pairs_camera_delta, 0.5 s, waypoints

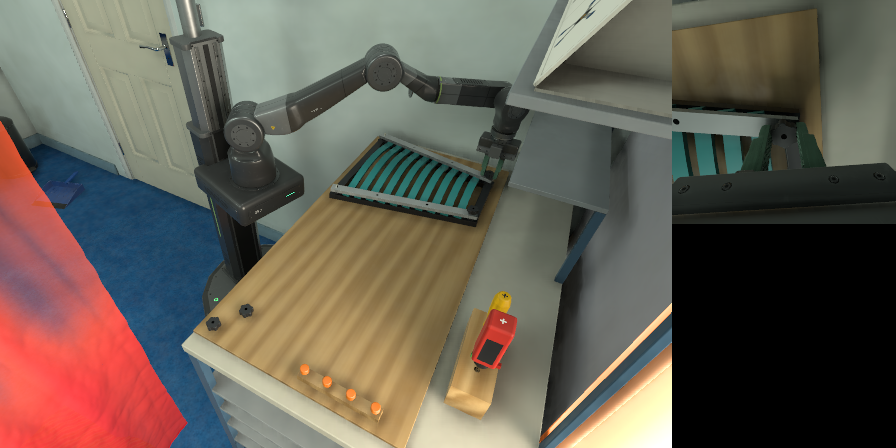R 481 -160 1205, -1 74 67, 85 35 -38, 28. Base. Camera 745, 1 -74 -67

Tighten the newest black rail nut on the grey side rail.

position x=+0 y=+0 z=+0 rotation rx=-0.3 ry=+17.1 rz=+15.4 grip=+15 | base forward=+0 left=+0 turn_left=+0.0
